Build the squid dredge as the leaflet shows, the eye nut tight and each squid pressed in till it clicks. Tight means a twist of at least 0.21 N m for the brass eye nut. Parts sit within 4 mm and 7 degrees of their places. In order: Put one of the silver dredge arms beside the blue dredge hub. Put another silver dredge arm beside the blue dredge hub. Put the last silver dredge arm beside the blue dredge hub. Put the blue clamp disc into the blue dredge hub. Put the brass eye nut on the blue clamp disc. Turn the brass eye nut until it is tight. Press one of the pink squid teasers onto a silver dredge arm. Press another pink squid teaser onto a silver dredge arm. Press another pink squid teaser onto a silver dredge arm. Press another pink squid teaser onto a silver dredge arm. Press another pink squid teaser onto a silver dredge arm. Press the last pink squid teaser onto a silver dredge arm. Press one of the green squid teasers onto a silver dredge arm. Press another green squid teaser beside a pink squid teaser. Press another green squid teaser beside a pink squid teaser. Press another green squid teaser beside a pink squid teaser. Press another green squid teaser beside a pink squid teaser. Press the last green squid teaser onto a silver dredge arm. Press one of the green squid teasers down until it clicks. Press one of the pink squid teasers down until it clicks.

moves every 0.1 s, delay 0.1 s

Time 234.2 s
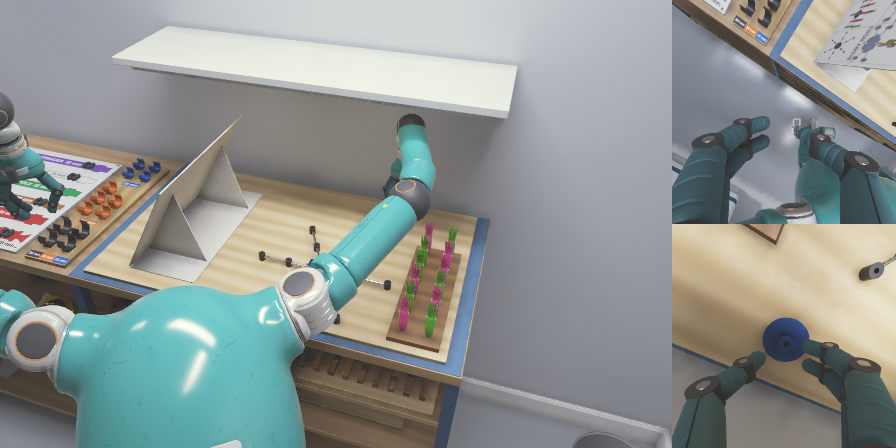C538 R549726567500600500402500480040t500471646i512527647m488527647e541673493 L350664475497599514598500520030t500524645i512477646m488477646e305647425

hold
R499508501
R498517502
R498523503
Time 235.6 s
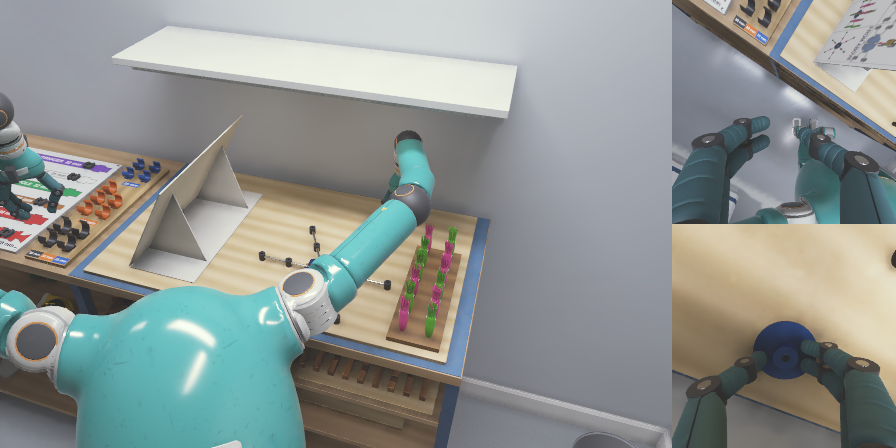C538 R548739568500600500402500480035t500473646i512525647m488525647e541677493 L350664475497599514598500520030t500524645i512477646m488477646e305647425

Rt500506500i500495500m500495500
Rt500506500i500495500m500495500
Rt500506500i500495500m500495500
Rt500506500i500499500m500495500
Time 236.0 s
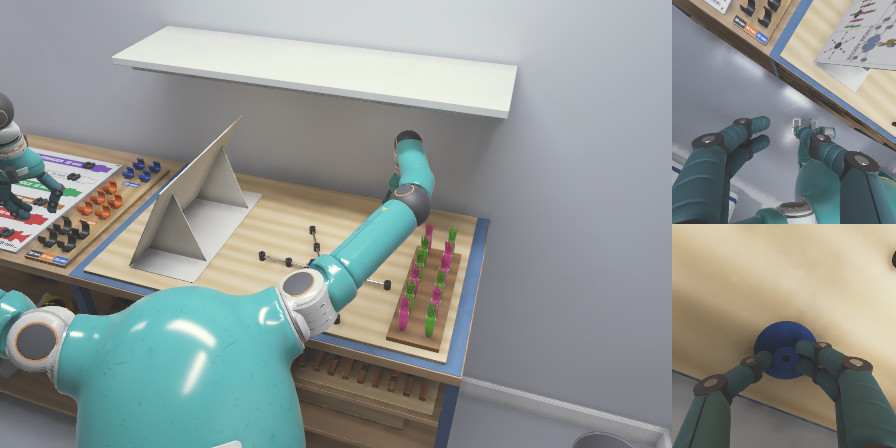C538 R549739568500600500402500480024t500479646i512520647m488519647e541677493 L350664475497599514598500520030t500524645i512477646m488477646e305647425

Rt500503500m500499500
Rt500506497i500495498m500496498
Rt500511495i500490497m500492497
Rt500515493i500487495m500488495
Ri500488496
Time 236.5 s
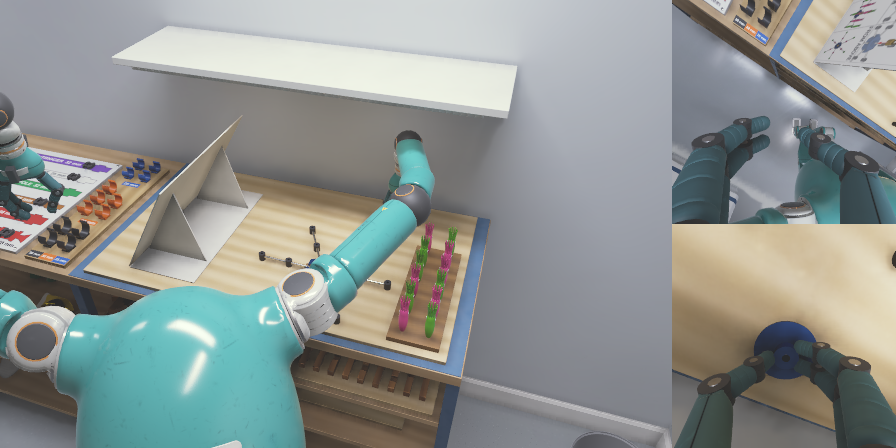C538 R548739568500600500402500480019t500482645i512519646m488517646e541677493 L350664475497599514598500520030t500524645i512477646m488477646e305647425

hold
hold
R499491500
R496482498
R484479492500501500500
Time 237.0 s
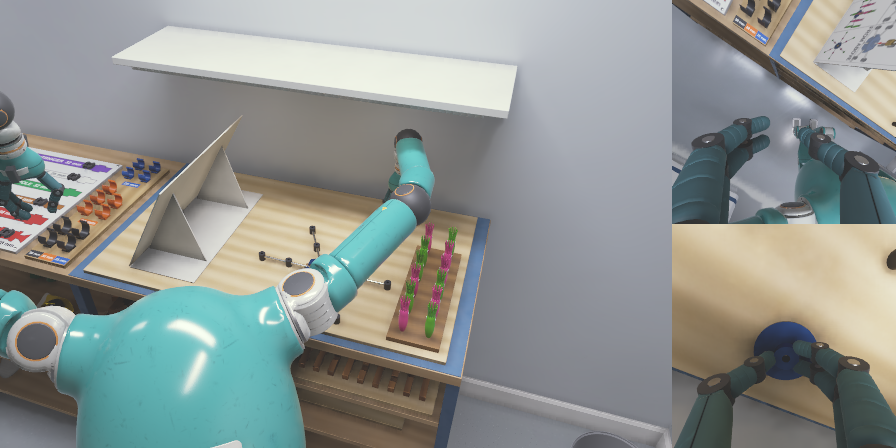C538 R548736568500600500402500480017t500483645i512517646m488517646e541677493 L350664475497599514598500520030t500524645i512477646m488477646e305647425

R469483485
R455488480500501500500
R447493476500501500500e510489485
R443496475500501500500
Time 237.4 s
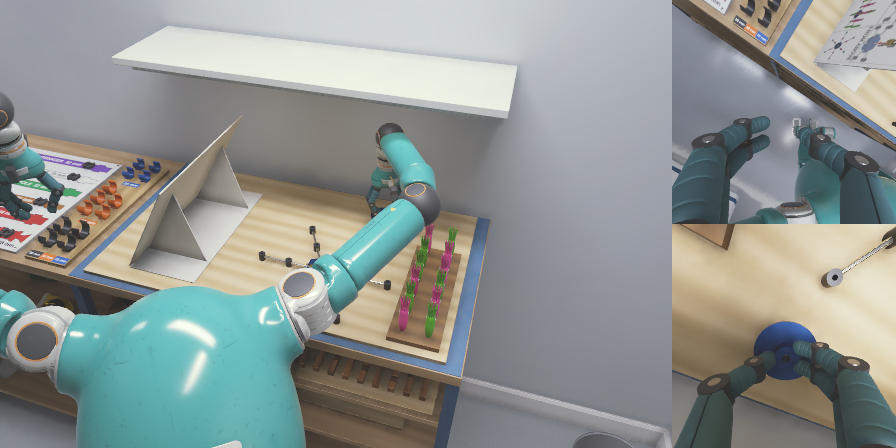C538 R533730561500600500402501481017t500483645i512517646m488517646e545672488 L350664475497599514598500520030t500524645i512477646m488477646e305647425

R442496474500501501500
R442497474499501501500
R442497474499501501500
R441497474e491492507
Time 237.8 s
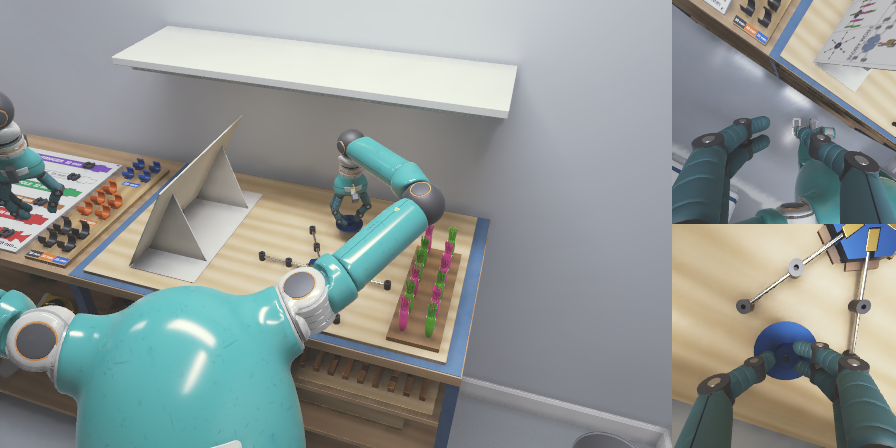C538 R508729549500600501401501483017t500483645i512517646m488517646e547669485 L350664475497599514598500520030t500524645i512477646m488477646e305647425

R442497474500501501500
R442497474500502500500
R442497475
R442496475499501501500
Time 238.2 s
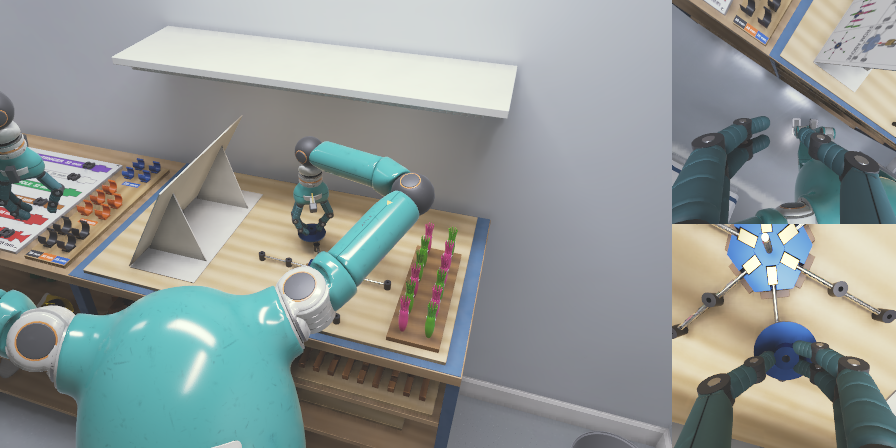C538 R482727538501600501401501485017t500483645i512517646m488517646e541667490 L350664475497599514598500520030t500524645i512477646m488477646e305647425

R443495474e471491520
R443495474500501501500e467489520
R442496474500502500500e462490521
R442496474e459491520
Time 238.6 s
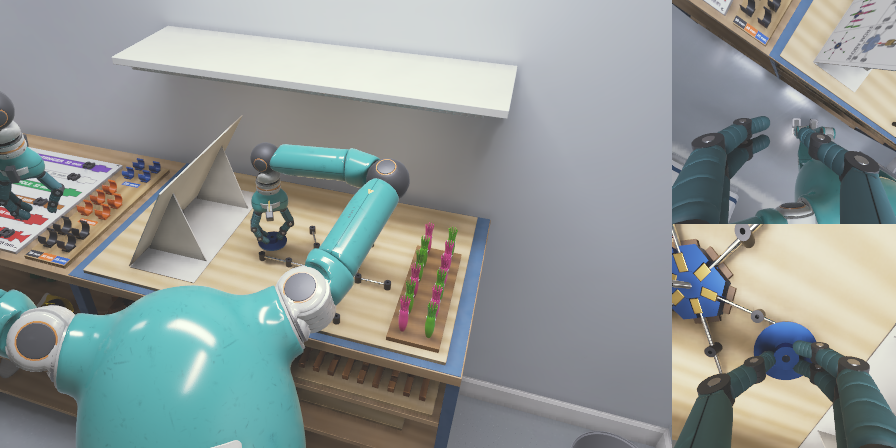C538 R457725527500600501401500486017t500483645i512517646m488517646e529663499 L350664475497599514598500520030t500524645i512477646m488477646e305647425

R444496476500501501500e456491517
R449496478500501501500e457493514
R455497481e460495511
R465498486500501501500e467496507
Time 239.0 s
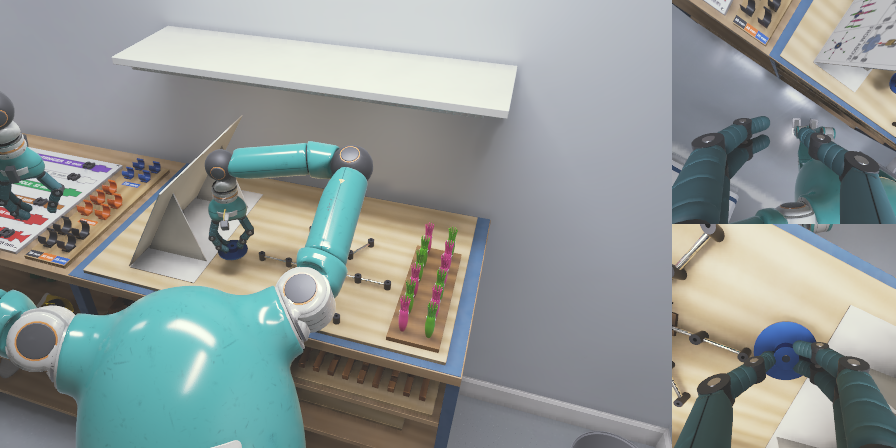C538 R433724516500600501401500488017t500483645i512517646m488517646e509659506 L350664475497599514598500520030t500524645i512477646m488477646e305647425

R475498491e476495503
R487499495e488497501
Re497501501
hold
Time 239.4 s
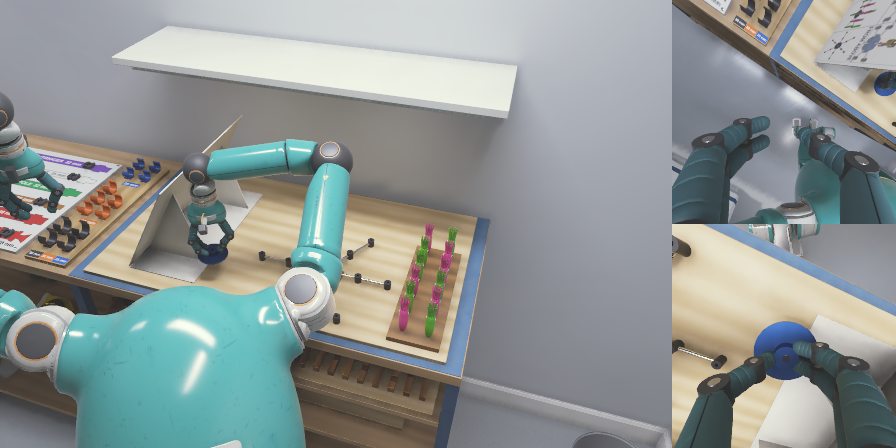C538 R424723513500600501401500489017t500483645i512517646m488517646e499657508 L350664475497599514598500520030t500524645i512477646m488477646e305647425

hold
hold
hold
B500500497
B500501489
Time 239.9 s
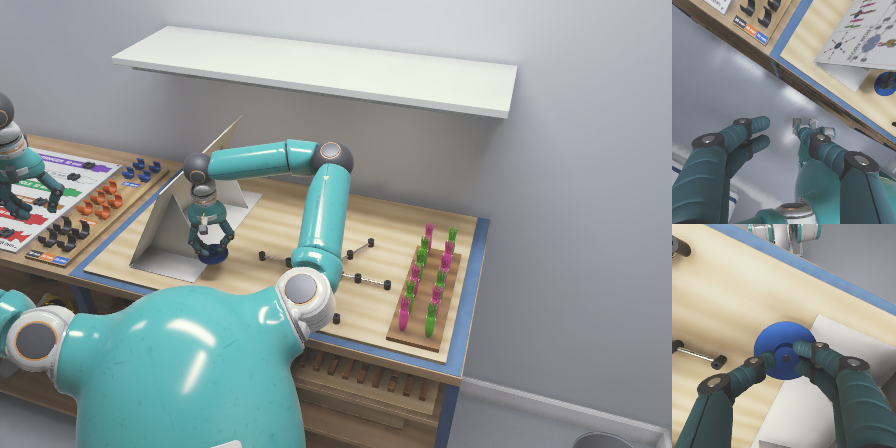C538 R424723513500600501401500489017t500483645i512517646m488517646e499658508 L350664475497599514598500520030t500524645i512477646m488477646e305647425

B500502477
B500503464
B500503453
B501504444
